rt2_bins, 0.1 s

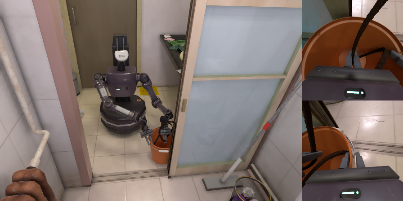R 600 235 242, 65 29 -70, 27 -95 -14, 20. L 588 373 237, 50 -1 -86, -3 -100 -1, 4. Camera 1818 22 1556, -82 13 -56, 13 99 4

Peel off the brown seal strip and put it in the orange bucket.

0 128 128 128 128 128 128 221 127 128 116 129 134 126 254
